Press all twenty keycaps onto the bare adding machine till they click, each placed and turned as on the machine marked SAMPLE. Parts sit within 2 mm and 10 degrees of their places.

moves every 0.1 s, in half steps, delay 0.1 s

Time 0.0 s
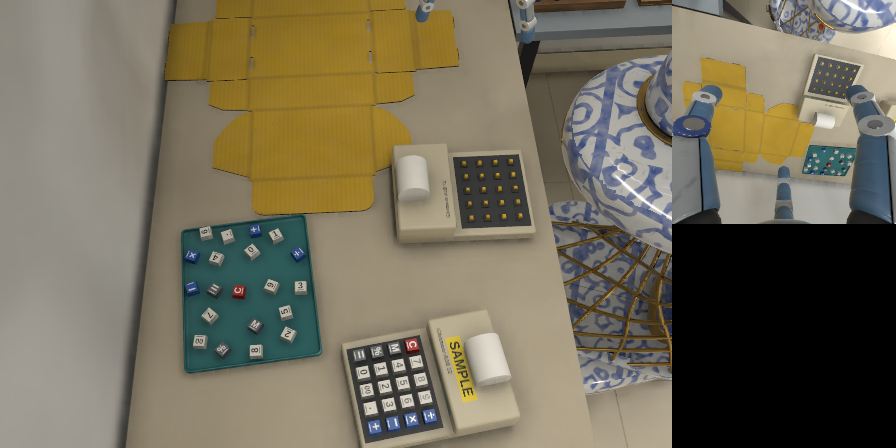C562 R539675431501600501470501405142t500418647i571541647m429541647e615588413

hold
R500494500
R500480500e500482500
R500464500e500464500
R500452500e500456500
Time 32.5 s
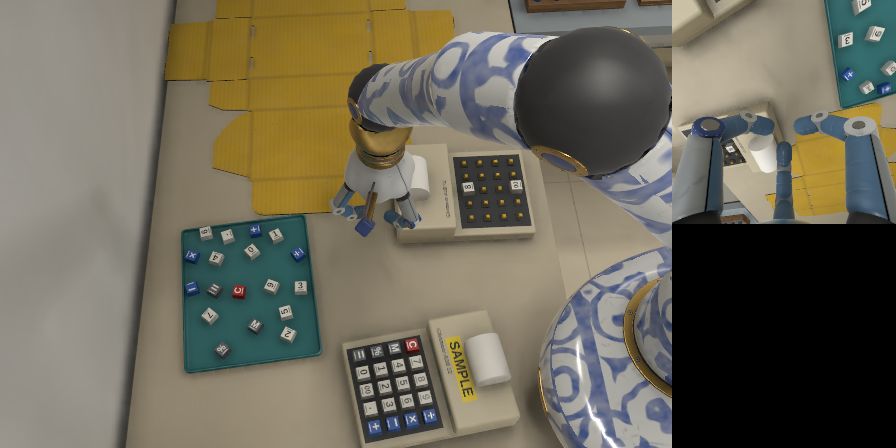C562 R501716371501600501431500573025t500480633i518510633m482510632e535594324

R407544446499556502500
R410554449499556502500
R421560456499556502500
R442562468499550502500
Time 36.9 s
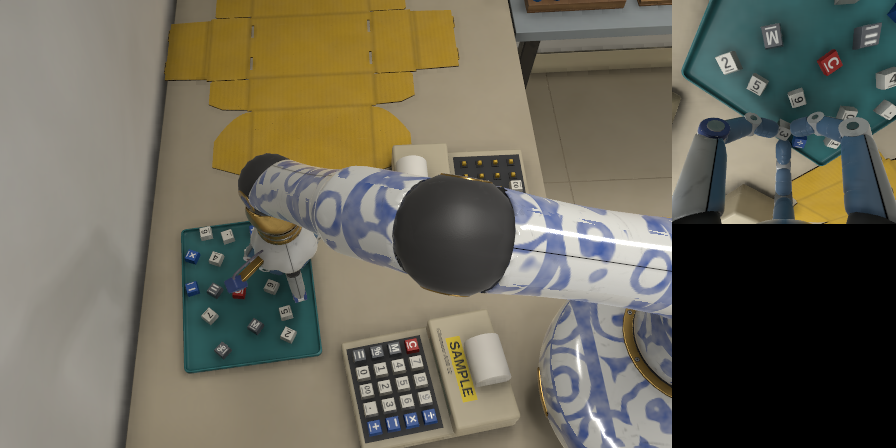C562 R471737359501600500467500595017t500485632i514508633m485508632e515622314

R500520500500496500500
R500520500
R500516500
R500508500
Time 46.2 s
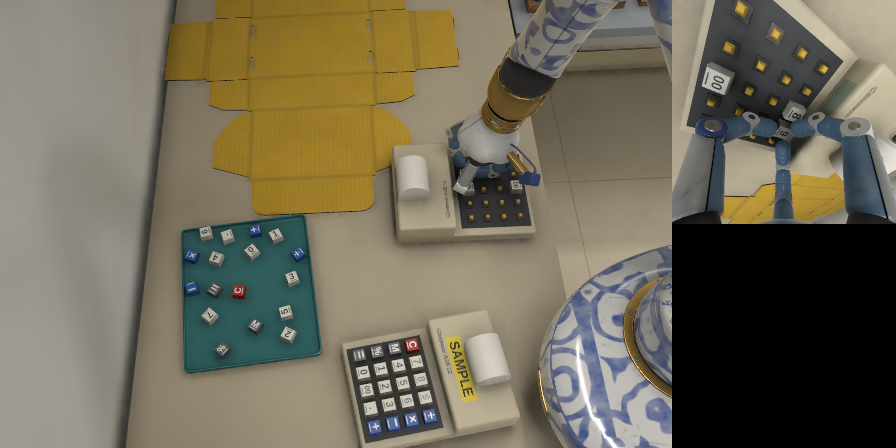C562 R539736399480598499402480496020t500482632i515509632m483509633e563598371

hold
R500498500
R500492500i503501502
R500490500i502501501
Rt500499500i501500500m501500500
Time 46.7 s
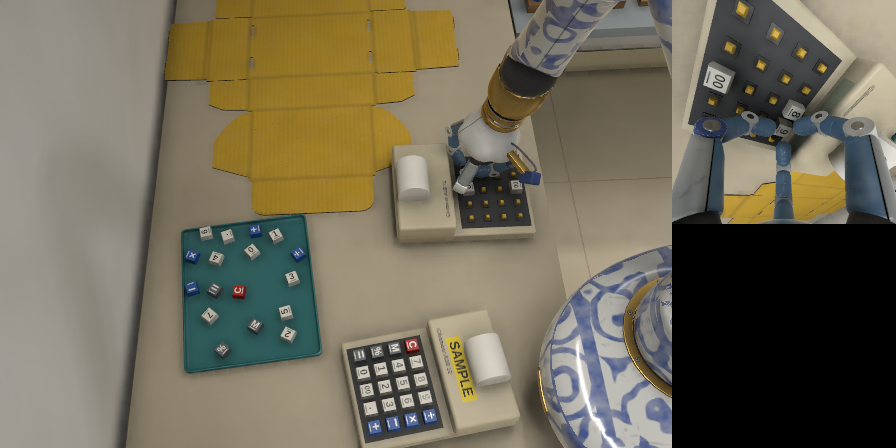C562 R539735399480598499402480496024t500481632i518510633m482510633e563598371

R500498500i499500499
hold
hold
R500498500500500494500t500504501i496497500m505498500
R500498500500500483500
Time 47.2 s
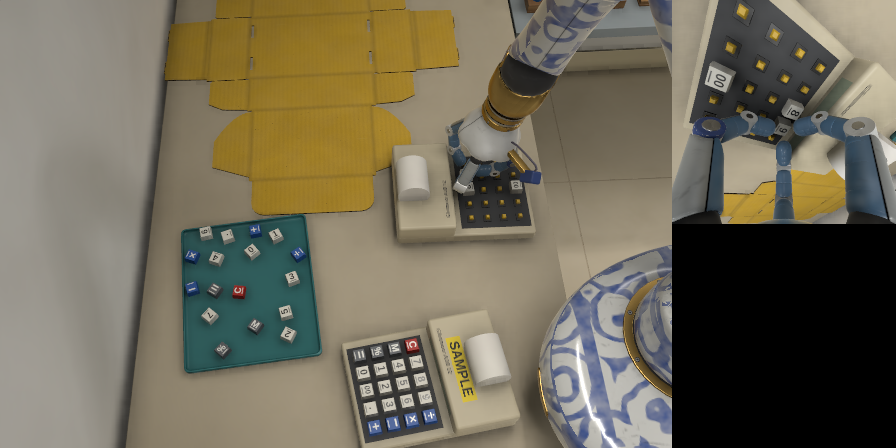C562 R539735399481598499402481496023t500481632i517510633m483510633e563597370

R496498500501500477500t500504500i496497500m505497500
R496500500502500473500t500505500i495498500m505497500
R498506499503500477500i495498500m505497500
R498508499t500504500i496498500
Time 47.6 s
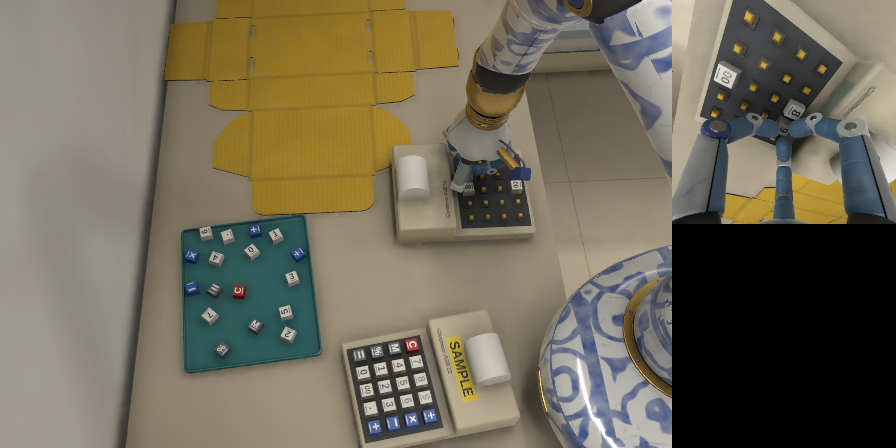C562 R539734399497600500400497496011t500487633i512507633m489506633e548599362

R500510500500500496500t500501499i498498499m503498498
Rt500503498i495497497m505497497
R500504500t500504497i495497496m505496496
hold
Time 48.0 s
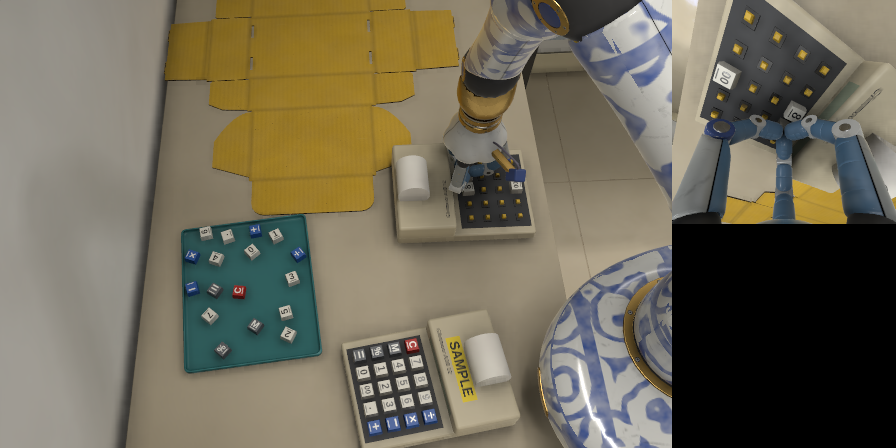C562 R539736399501600500400501496002t500490631i508504631m494504631e544601360

Rt500502499
R500500500i497498498m503499498
R500488500t500499500i500500499m500501499
R498474499t500493501i506504501m493505501
R493452497t500489502i510506502m489507502
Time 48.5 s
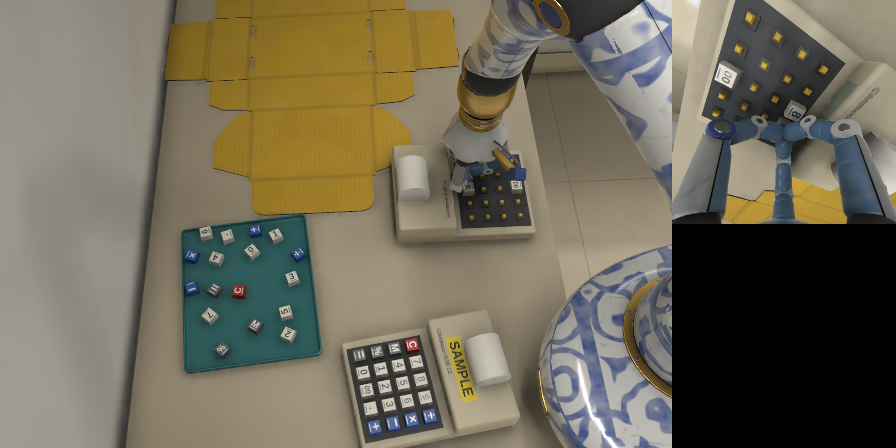C562 R539734399501600500400501496002t500490631i508504631m493504631e544601359

R482434491499502502500
R455424478
R429426463501504503500t500498500
R406446450501504503500i501501500
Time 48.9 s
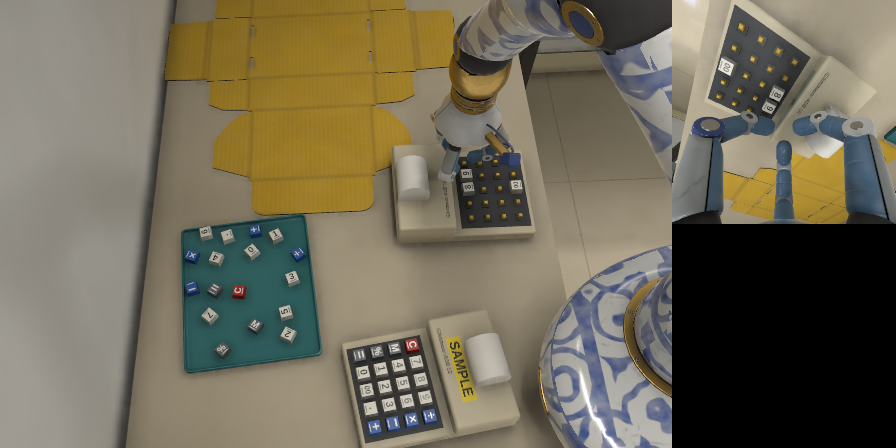C562 R533720396499600500400499497023t500480633i517510633m483510633e546593349

R391468444499504504500
R384490441e461514448
R384504441499504504500e452526453
R382516438
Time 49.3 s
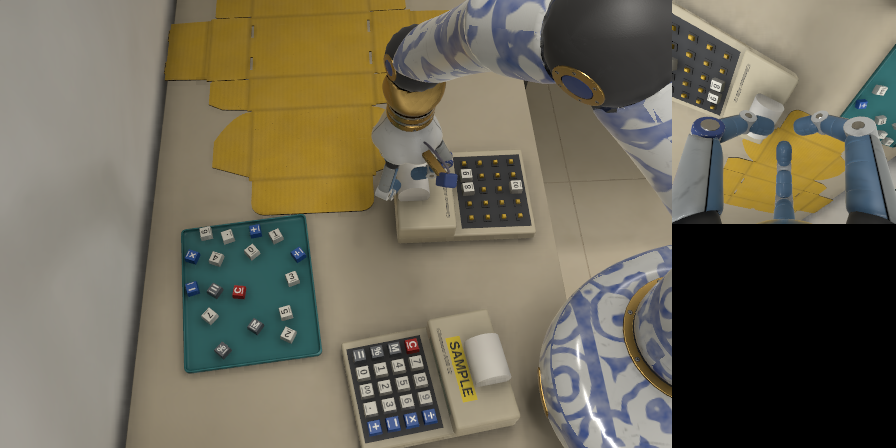C562 R509714384498600501400498500025t500480633i518510633m483510633e541592335

R386524440500504504500
R387530442
R387534442500504506500
R387540442
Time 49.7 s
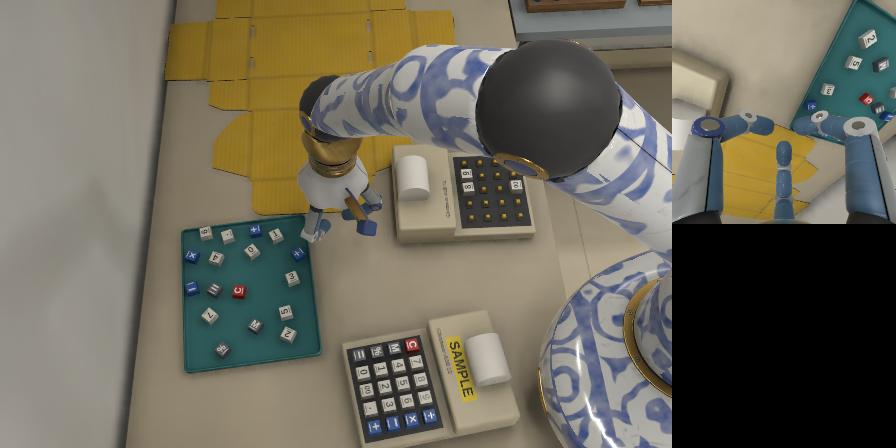C562 R484720371496600501400496503025t500480633i518510633m483510633e530600327

R391544444500502506500
R400546449500504506500
R410546456500504506500
R427544462500502506500e466564482
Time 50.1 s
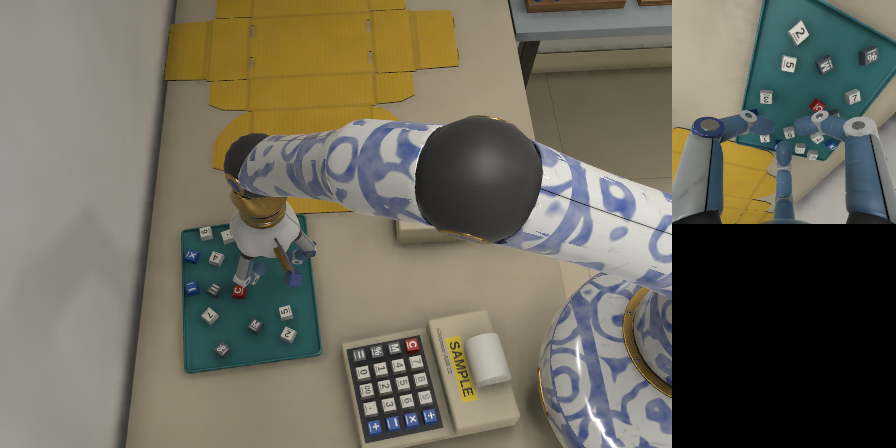C562 R461729359493600501400493506025t500480633i518510633m483510633e519614321

R446538474500502504500
R467528485500502504500
R485520494
R496510500
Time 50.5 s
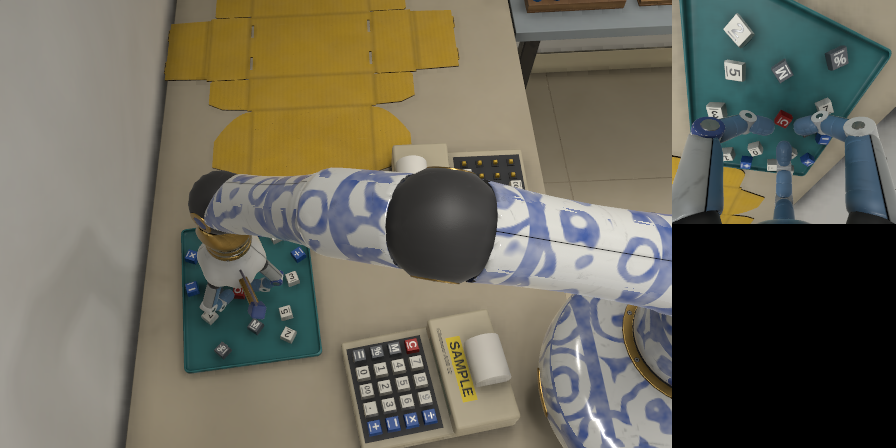C562 R451737354491600501401491507025t500480633i518510633m483510633e513626318

hold
hold
hold
R499512502
R499526502500502500500
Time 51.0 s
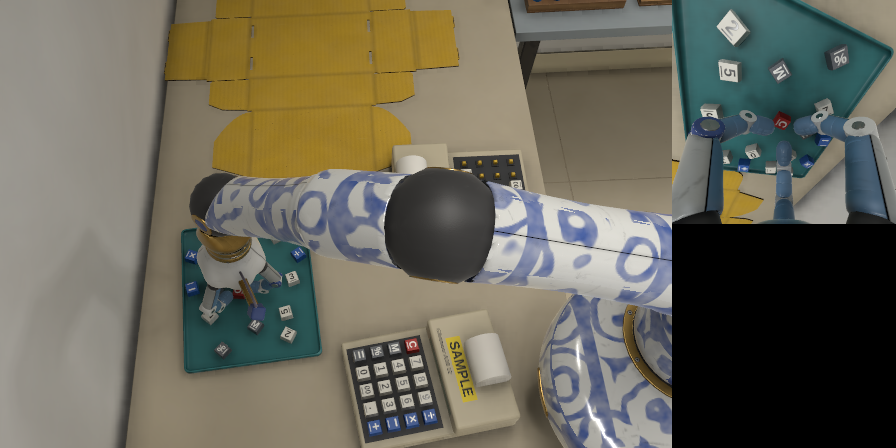C562 R451738354491600501401491507025t500480633i518510633m483510633e513627318

R499526502
R500516500
R500506500
R500502500
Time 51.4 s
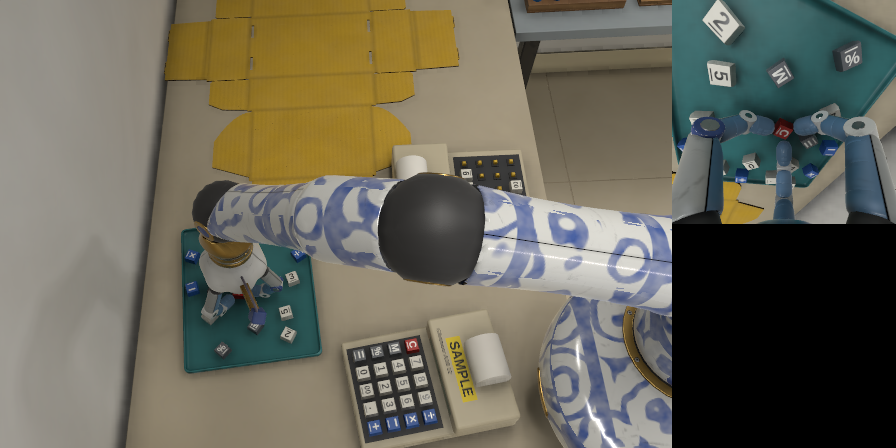C562 R450742354491600502401491508025t500480633i518510633m483510633e512630319

hold
hold
Rt500503500i497498500m503498500
Rt500505500i496497500m504497500
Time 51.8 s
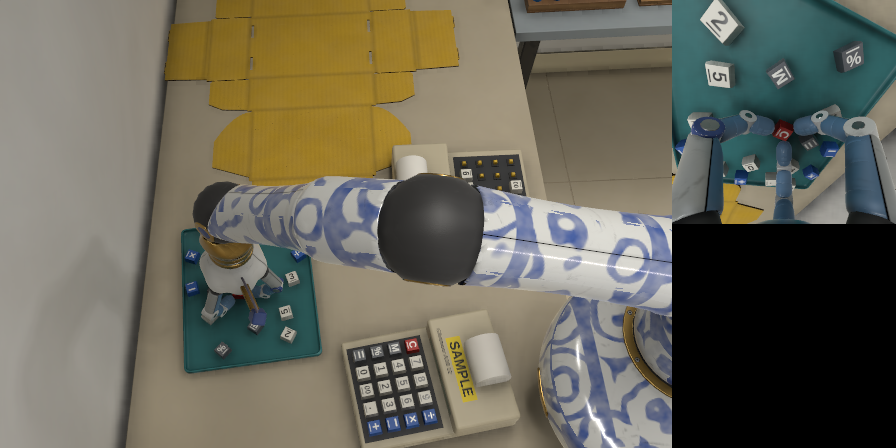C562 R450743354491600501401491508025t500480633i518510633m483510633e512630319

Rt500505500i495497500m504497500
Rt500504500i495497500m505497500
Rt500500499i499500499m501500499
Rt500501498i496498497m504498497
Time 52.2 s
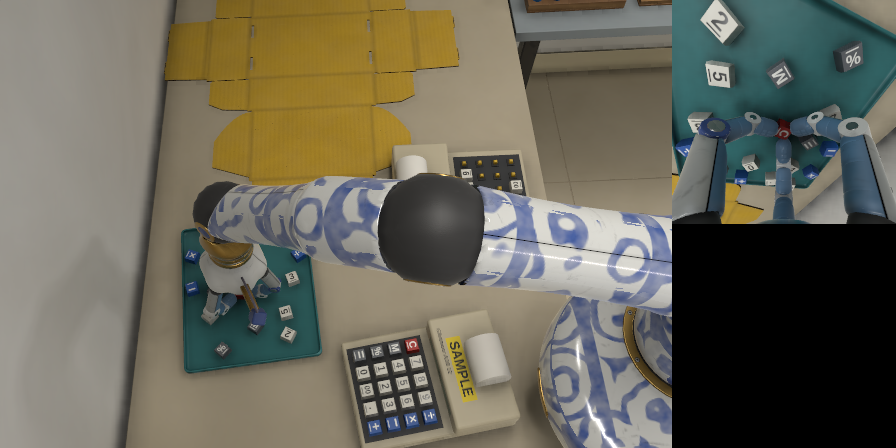C562 R450742354491600502401490508016t500484633i514508634m486508634e512630319

Rt500503497i494497495m506497495
hold
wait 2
R500496500
R500486500
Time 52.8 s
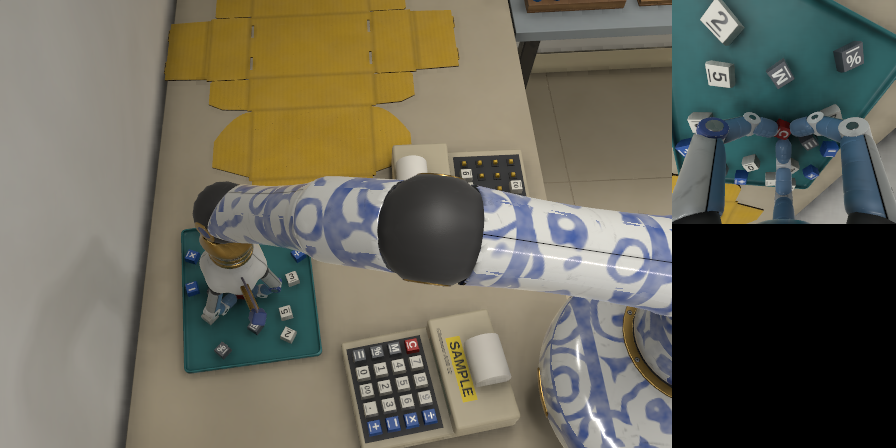C562 R450743354491600501401491508017t500484632i514508633m486508633e512630319

R504474500
R516454504
R533438509499498502500
R562432518499496502500
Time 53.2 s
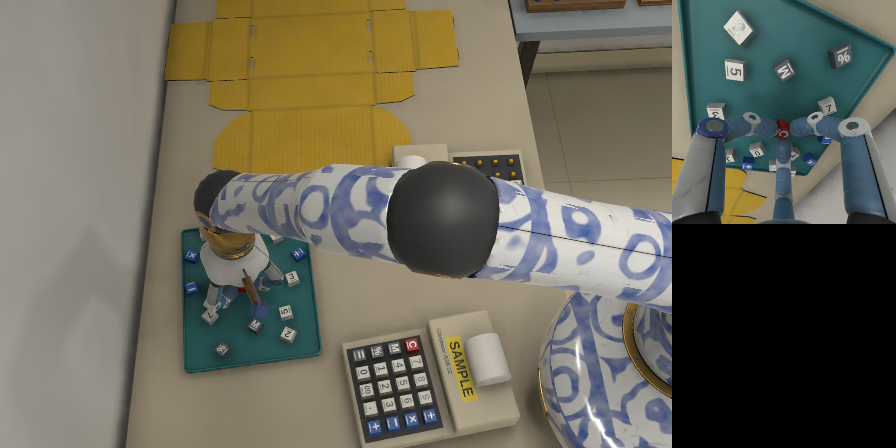C562 R453735355490599502401490508017t500484632i514508633m486508633e514625319

R588432527499496502500
R604440531499496502500
R611450534e562420516
R615460535500498500500e564430519
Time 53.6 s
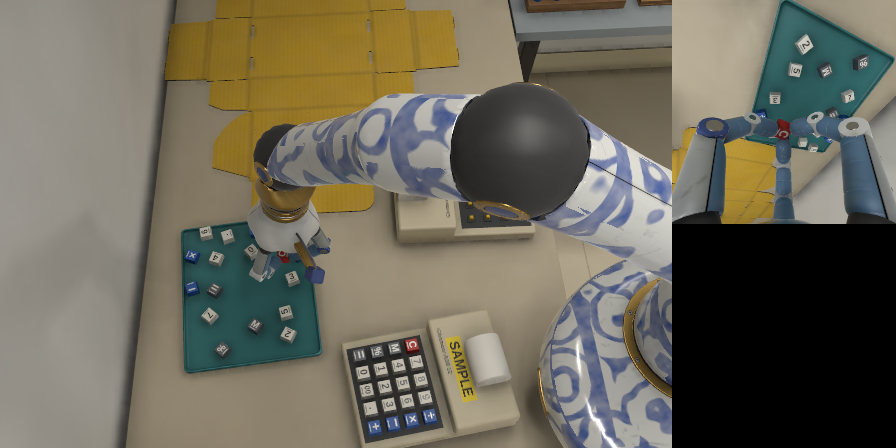C562 R472721360487599501401487505017t500484632i514508633m486508633e525605322

R617466536500496500500e567434527
R619474536500496500500e567444533
R621480537499496502500e568452535
R621490537499496502500
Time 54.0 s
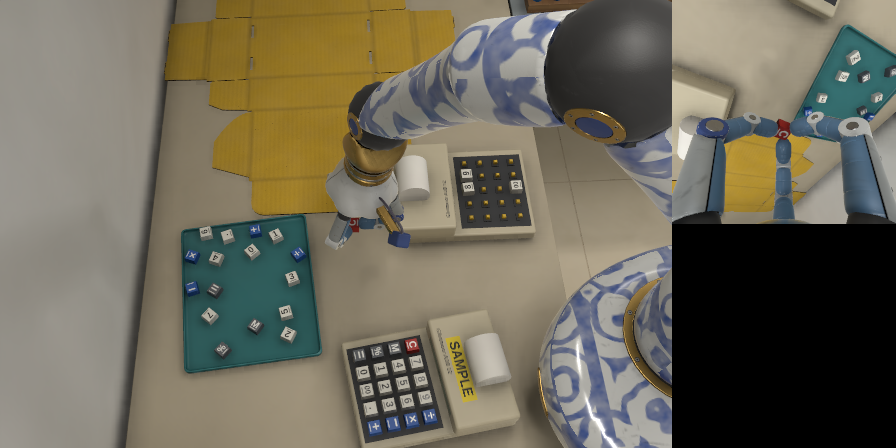C562 R497714368485599500401485502017t500484632i514508633m486508633e540591327

R621498537500496500500
R621510537500496500500
R617526536500496500500
R603546532502498501500
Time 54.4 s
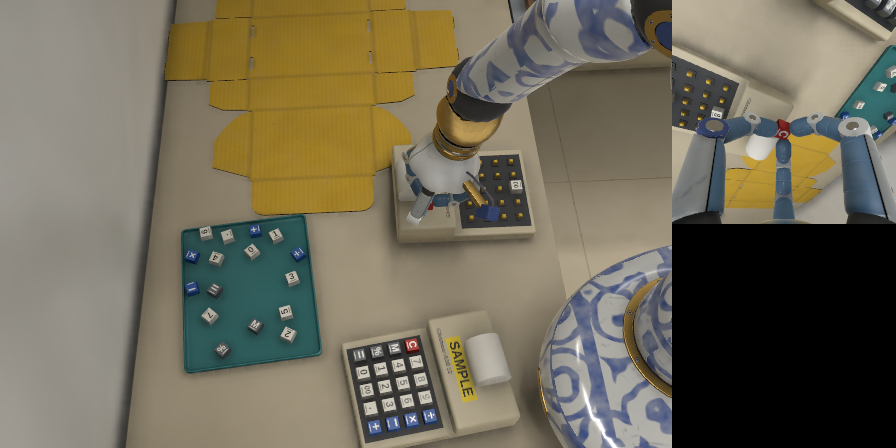C562 R523715375482598500402482499017t500484632i514508633m486508633e554584337

R586562528502498501500
R560566517499496502500
R533560509
R516544504
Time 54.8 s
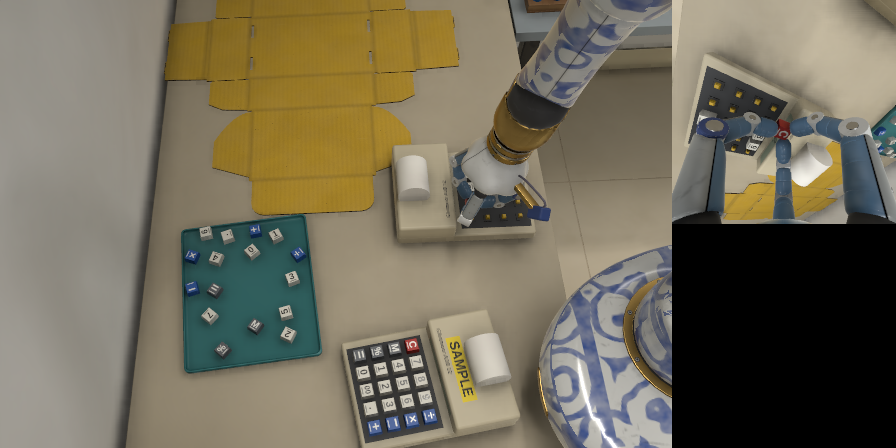C562 R539728380481598499402481497017t500484632i514508633m486508633e562587356

R506526502
hold
R500502500
hold
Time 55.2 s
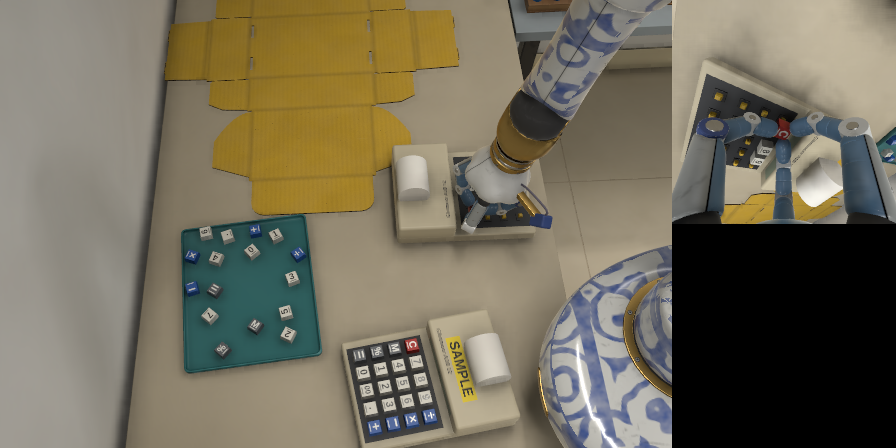C562 R540733381481598499402481497017t500484632i514508633m486508633e567592367

hold
R496502499
R494504498500502500500
R498510499
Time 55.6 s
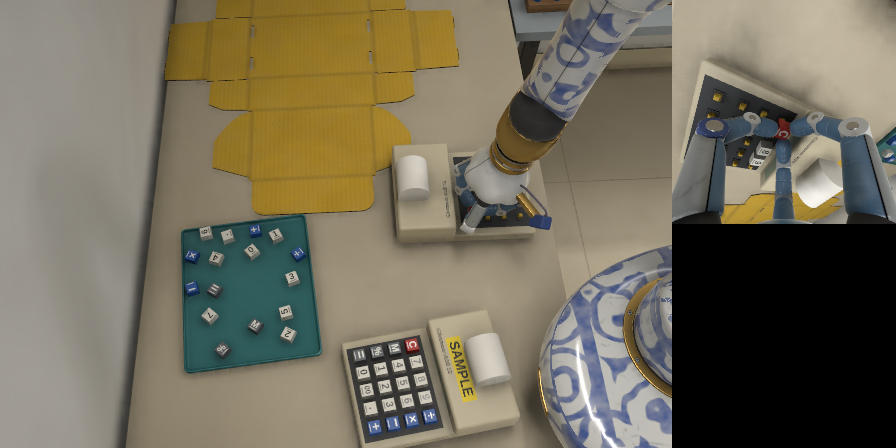C562 R539733380481598499402481497017t500484632i514508633m486508633e567593367

R500514500
R500510500
R500506500
hold
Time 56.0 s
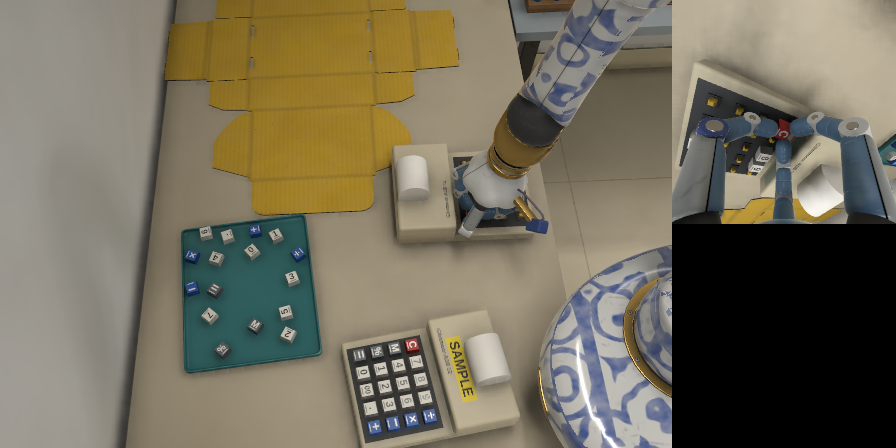C562 R539736380481598499402481498017t500484632i514508633m486508633e570595371

hold
Rt500502500i495498497m505497497
Rt500501500i498499499m502499499
Rt500499500i501500500m499500500
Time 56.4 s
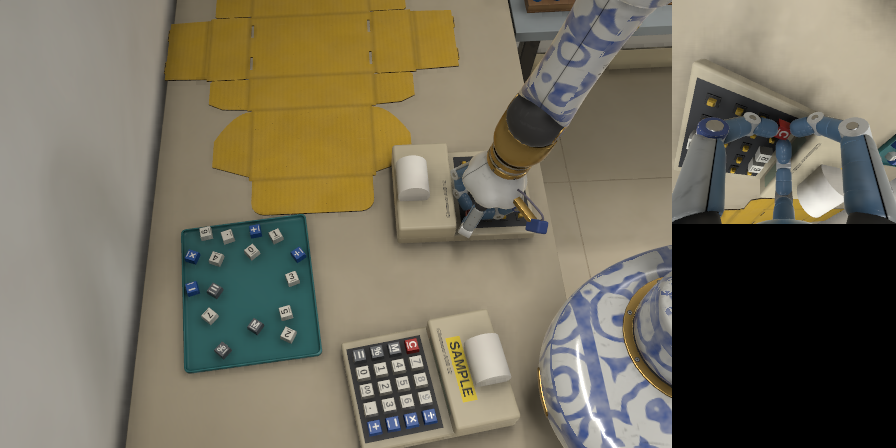C562 R539736380480598499402480498017t500484632i514508633m486508633e571595372

Rt500498499i501501500m499501500
Rt500497500i502501500m498501500
Rt500498500i502502500m498502500
hold
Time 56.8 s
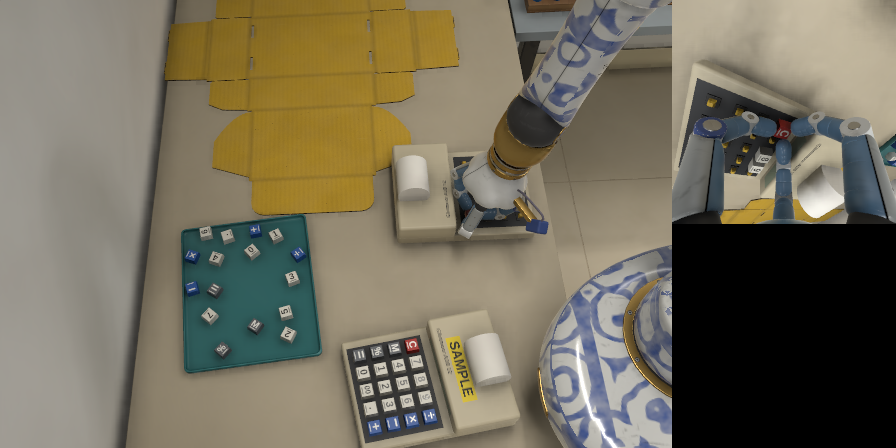C562 R539736380480598499402480498021t500481632i516509633m484509633e571596372

Ri501501500
R500498500
R500494500
R500488500
R498490499
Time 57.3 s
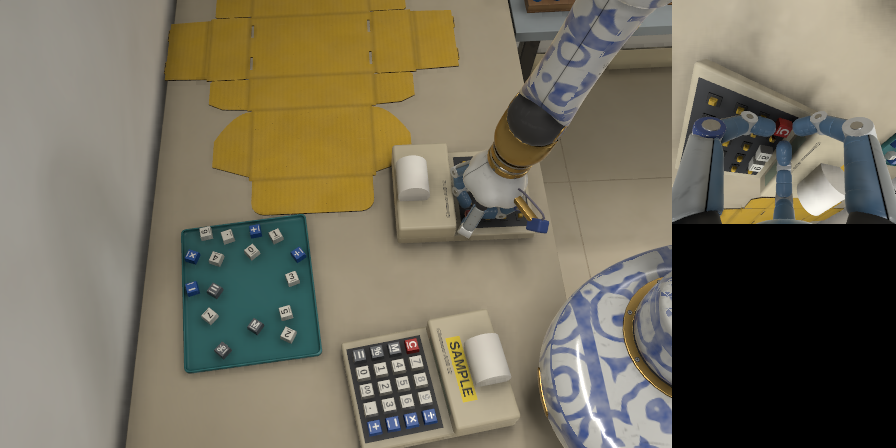C562 R539735380480598499402480498023t500481632i517510633m483510633e570595371

hold
hold
hold
Rt500502501i497498500m503498500
R503502499499500491500t500505501i495497500m505497500
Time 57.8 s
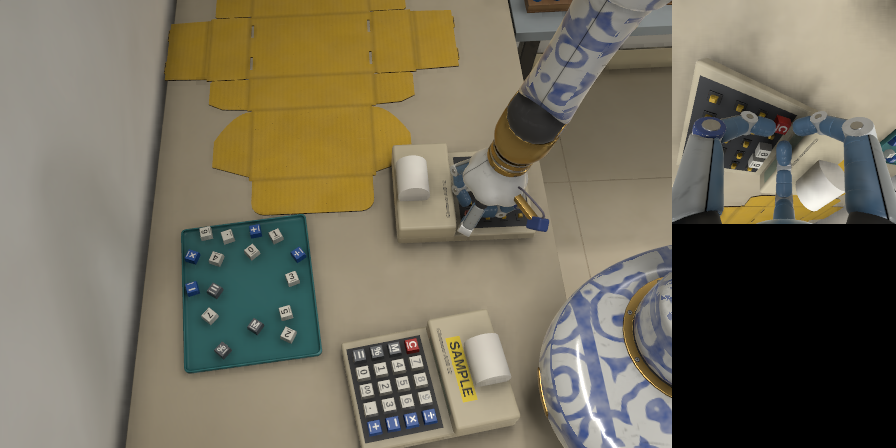C562 R539734380480598499402480498023t500481632i517510633m483510633e568594369

R500500500500500483500
R494498500502500479500t500505500i495497500m505497500
R498502499501500475500t500505500i495497500m505497500
R500504500502502479500t500504500
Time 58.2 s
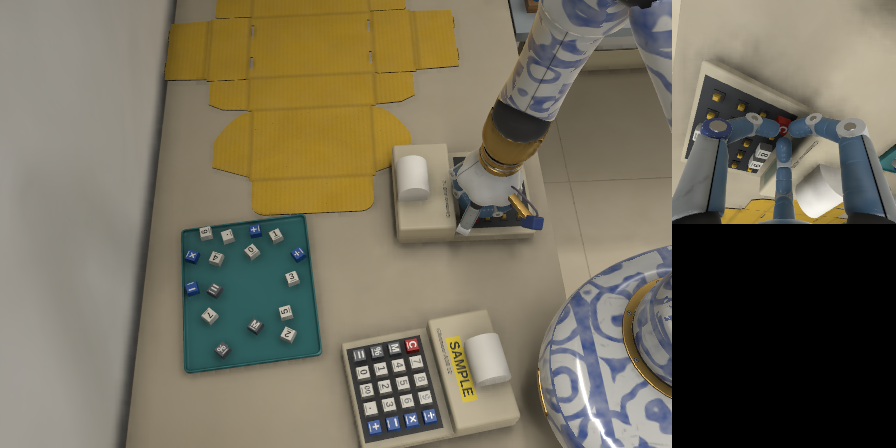C562 R539734380490600499401490497012t500486633i512507633m488507633e552594358

R497508501503502488500t500502499i497498498m503498498
R500510500t500501500i499499500m501499500
R502508501
Rm500500501
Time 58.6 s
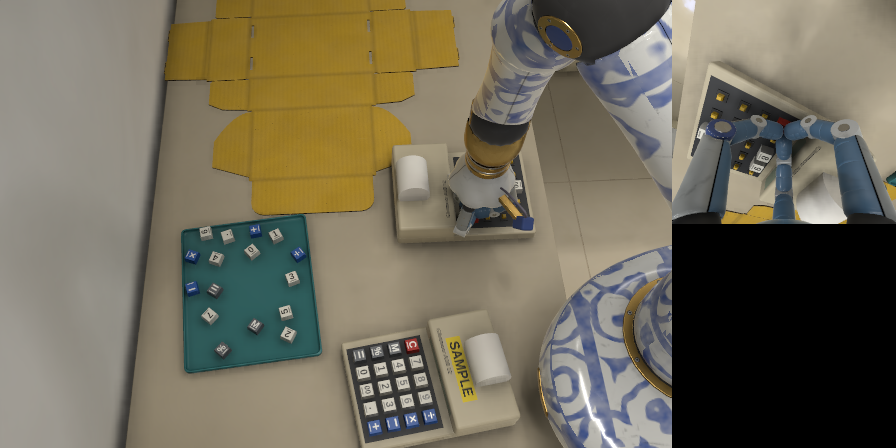C562 R540736380500600500400500498003t500490632i508505632m492505632e542597350

R500500500t500500501
Ri501500501
hold
hold
Rm499500500
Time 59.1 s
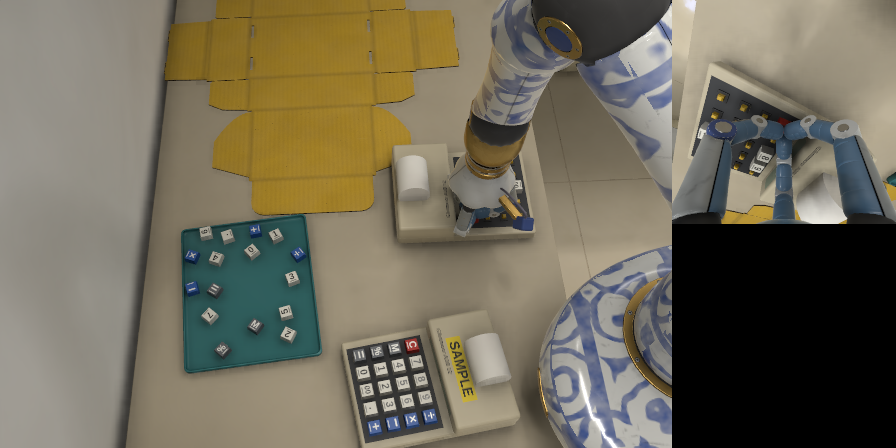C562 R540735380500600500400500498003t500491633i508505633m492505633e542597350

hold
R500494500t500494500i506503500m494503500
R500482500t500487500i513507500m489507500
R494462498500504500500t500489500i510506500m491505500
R487442495500512500500t500494500i505503500
R468432489500522500500t500499500
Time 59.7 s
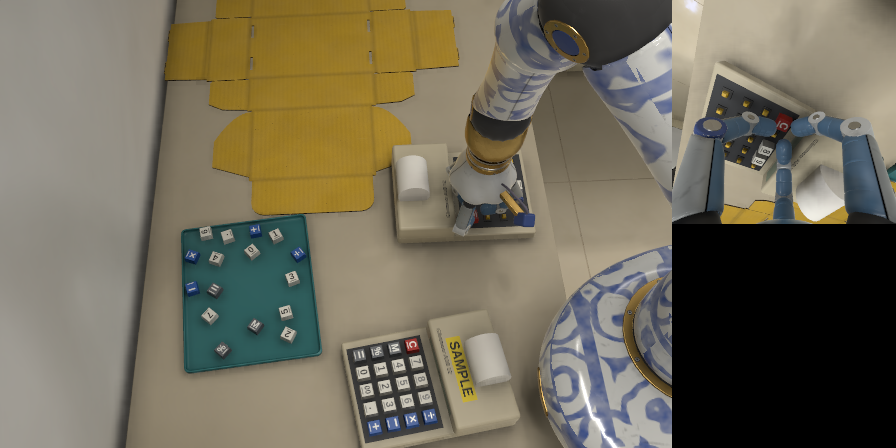C562 R539731380500600500400500500023t500480633i517510632m484509632e543594346

R442434483498534499500
R419448476498542499500
R406470471500544500500
R399488468500546500500e454530437
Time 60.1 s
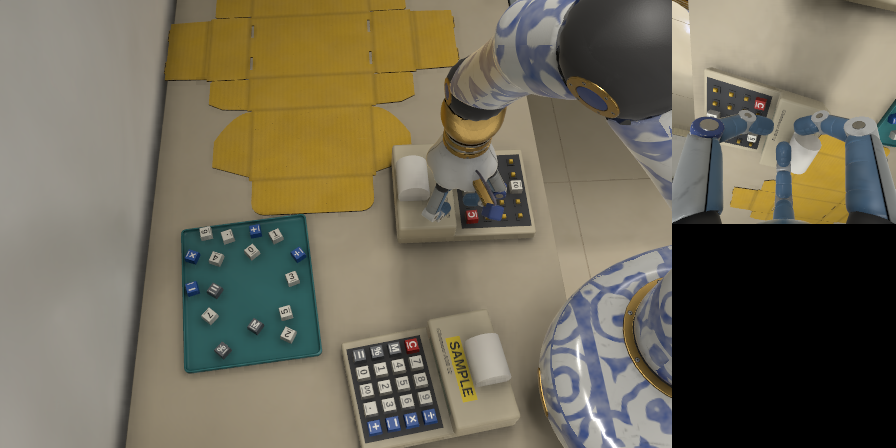C562 R528718377500600500403500523026t500479633i518510633m482510633e542590329

R399504468498544499500e449540445
R399516468499544502500e449548454
R400524469499544502500
R403530468499544502500
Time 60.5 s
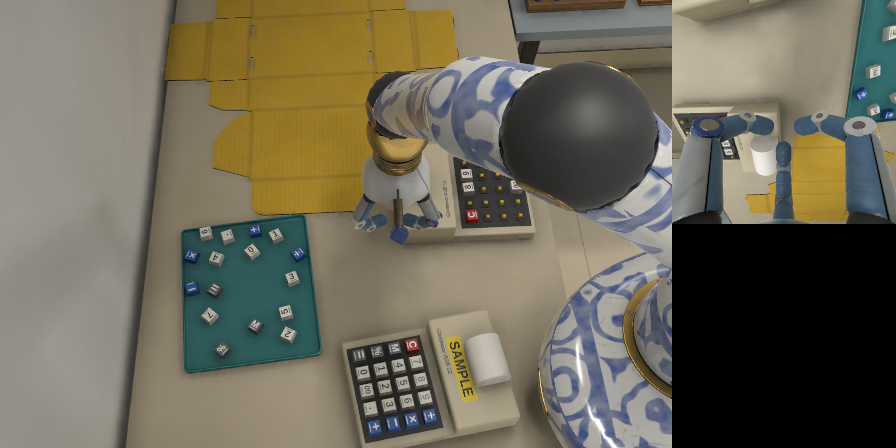C562 R506718370501600501416501554026t500479633i518510633m482510633e531598317

R402536470499544502500
R406542471499544502500
R410548473501544503500
R422550475501540503500
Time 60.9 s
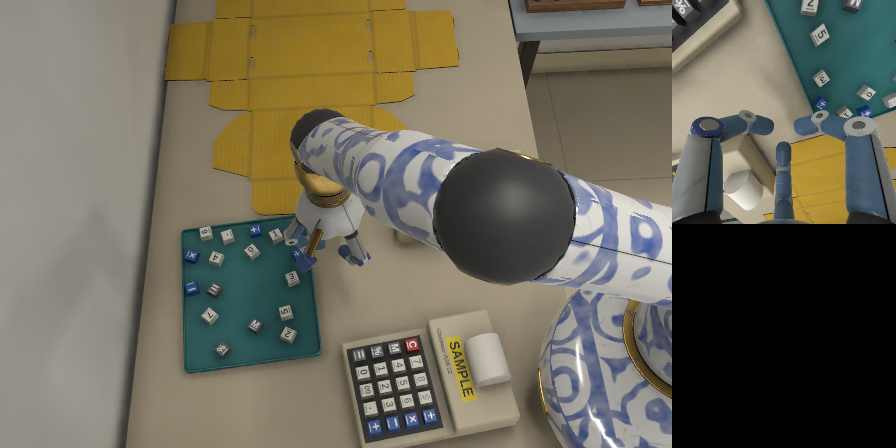C562 R485725364502600500438501579026t500479633i518510633m482510633e521612310

R439550480499534502500
R461542489499526504500e478550496
R480530496500516504500e488530497
R492518499501508503500
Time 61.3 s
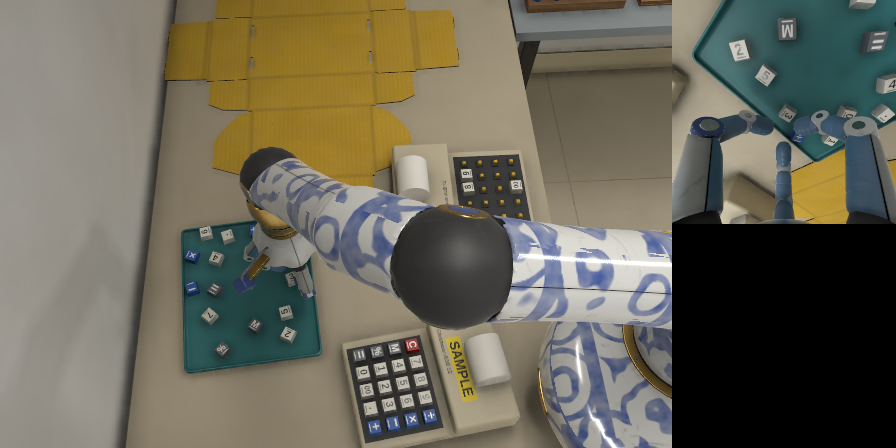C562 R472736359502600500461500592026t500479633i518510633m482510633e514626308

hold
hold
hold
R502512501
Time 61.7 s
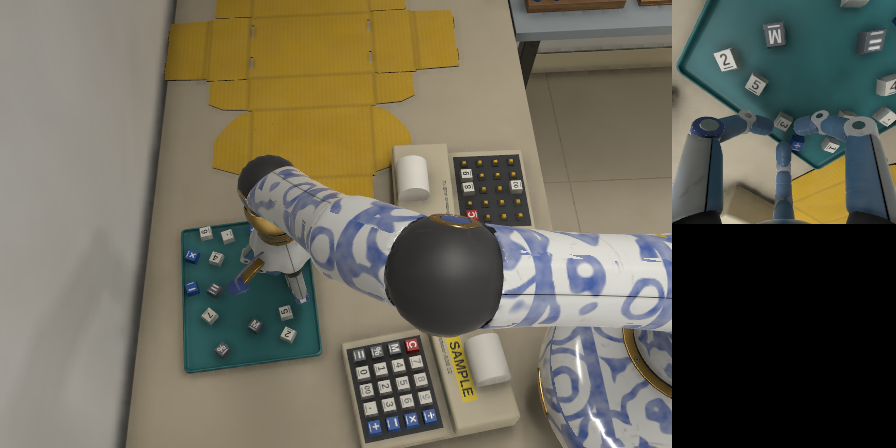C562 R471738359501600501464500593026t500479633i518510633m482510633e513628308

R500522500
R500522500
R500514500
R502508501
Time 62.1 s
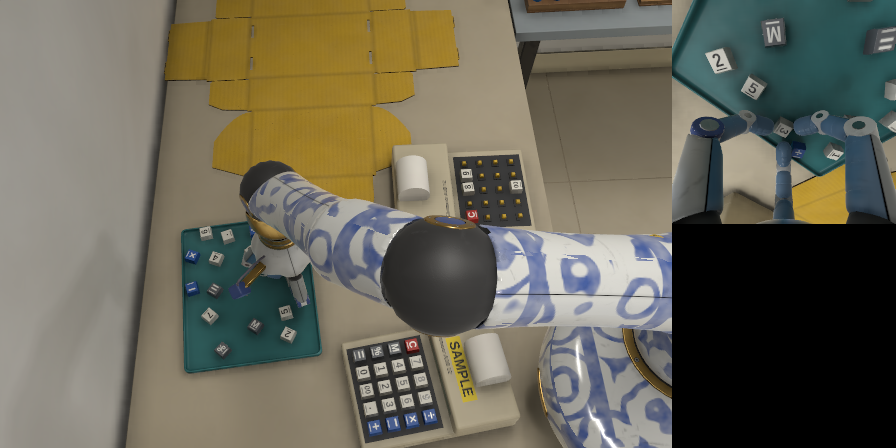C562 R471741359501600501464500593026t500479633i518510633m482510633e513630308

hold
hold
hold
Rt500506500i496498500m504498500
hold
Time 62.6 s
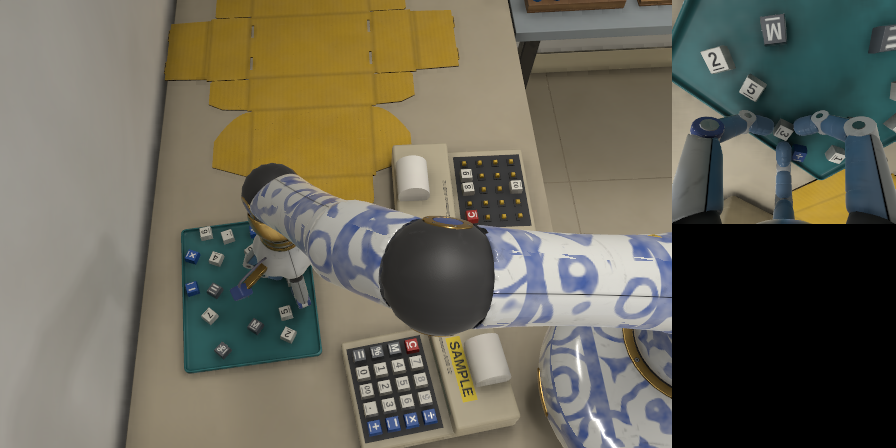C562 R471743359501600501464500593025t500479633i518510633m482510633e512630309

Rt500505500i496498500m504498500
Rt500504500i496498500m505498500
Rt500499500i499500500m501500500
Rt500501498i497498497m503498497
Rt500503497i494497495m506497495
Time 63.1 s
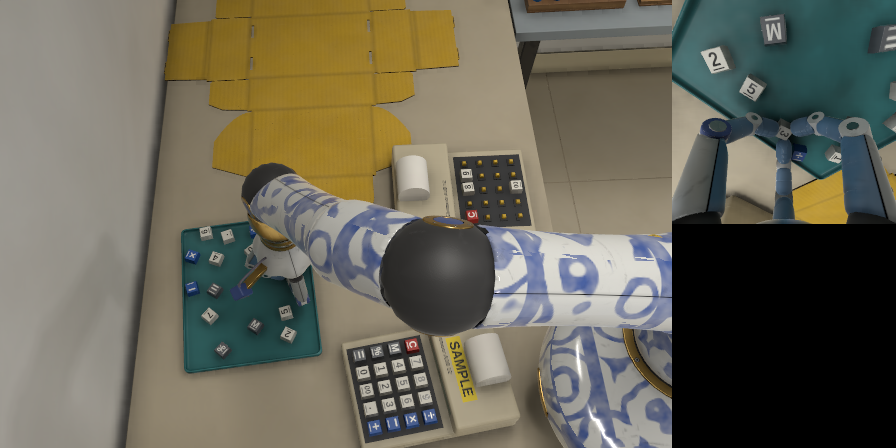C562 R471742359501600501464499593017t500485633i515508633m485508634e512630309

Ri494497496
hold
hold
R500492500
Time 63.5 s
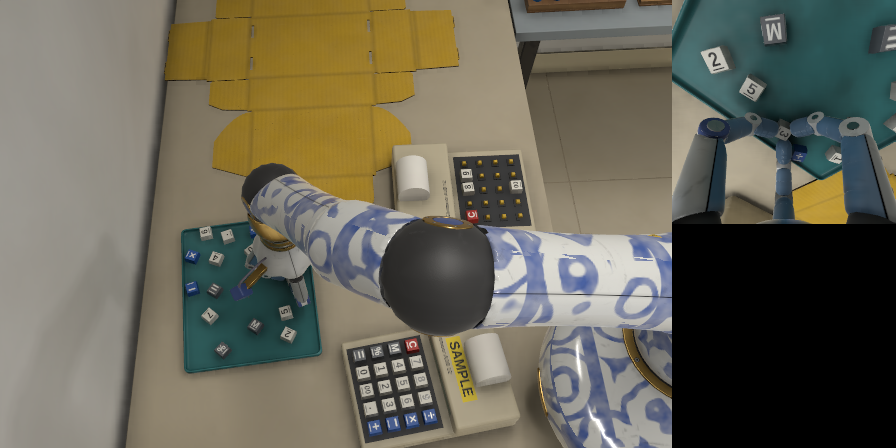C562 R471743359501600501464500593016t500485632i514508632m486508632e512630309

R500480500
R504462501500496500500
R511442504500490500500
R533428515500480500500
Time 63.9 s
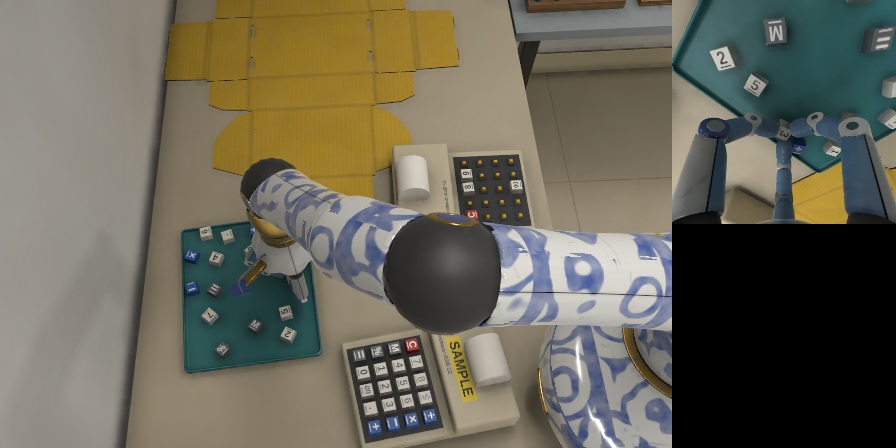C562 R471738359500600501463499593016t500485632i514508632m486508632e514627308

R559422530500470500500e534428507
R581428541499462497500e539426516
R596442547499460497500e541428527
R602456551501460498500e544434537
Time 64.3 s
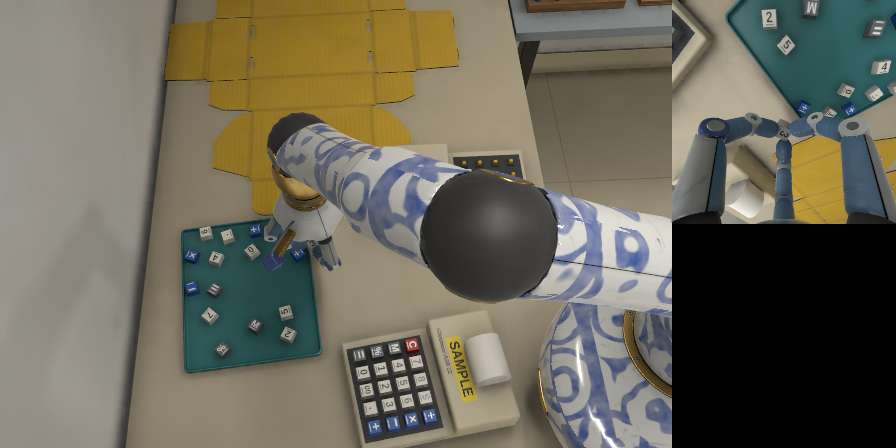C562 R482722365500600501444499583016t500485632i514508632m486508632e521612310

R605466555501462498500e543444543
R607476555499460497500e543452549
R610484554499460497500e541458553
R610494554501462498500e540466557
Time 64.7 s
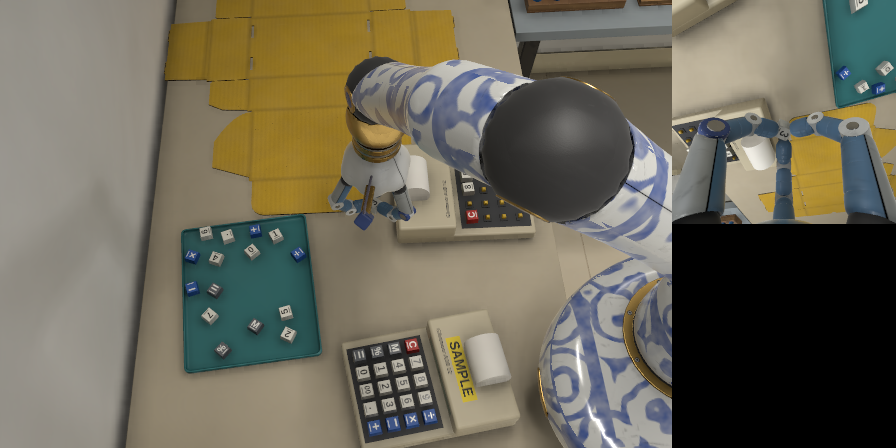C562 R505714376499600500422499563016t500485632i514508632m485508632e531598319

R611502557501460498500e538474560
R611512557501460498500e535484568
R608520554501462498500
R602534551501462498500
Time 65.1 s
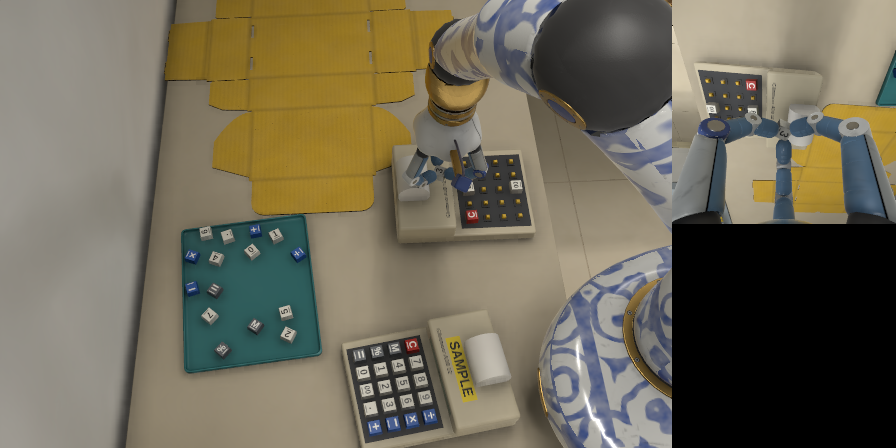C562 R529715388499600500407500537016t500485632i514508632m485508632e540592333

R593550548501460498500
R572558535501462498500
R545558522503468499500
R523550511503478499500
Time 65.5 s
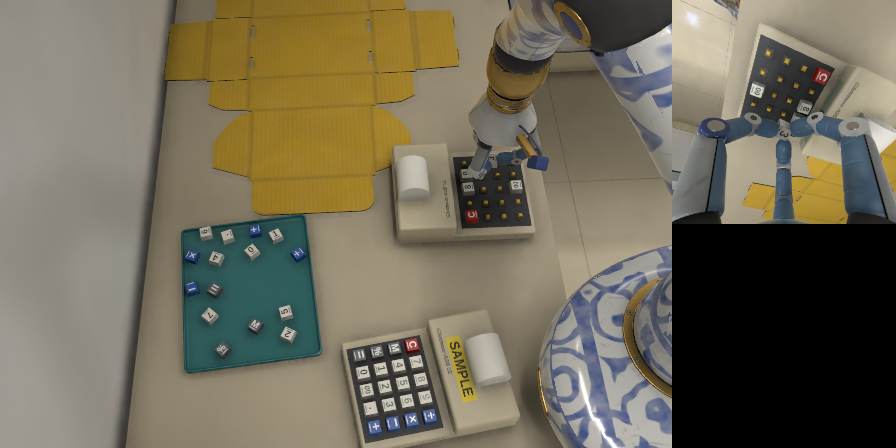C562 R548725398500600499400500509016t500485632i514508632m485508632e546595352

R509534504501486498500
R502518501
hold
hold
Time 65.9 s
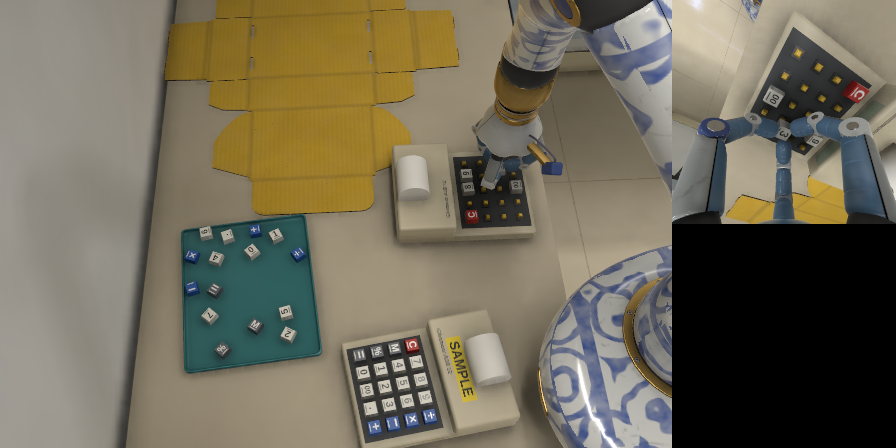C562 R551733399501600500400501497016t500485632i514508633m485508632e547599359

Ri494498496m505496496
hold
R502502501
R504504501
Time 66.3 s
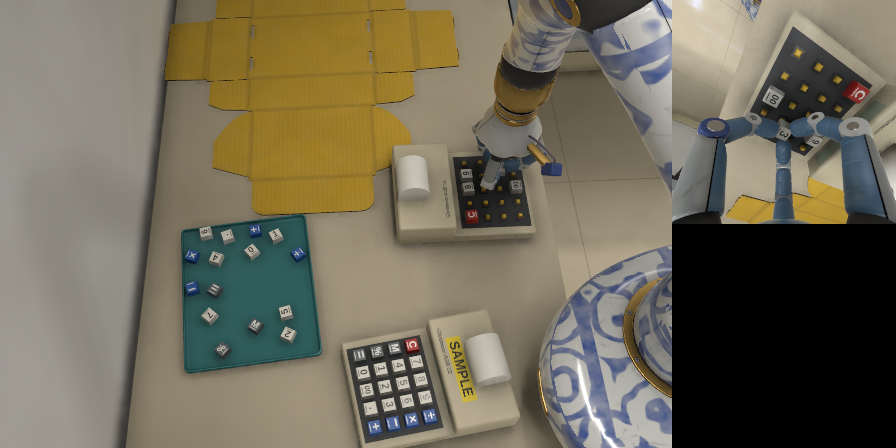C562 R551733399501600500400501497017t500485632i514508632m485508632e547599359

R502508501
R500510500
R500514500
R502518501
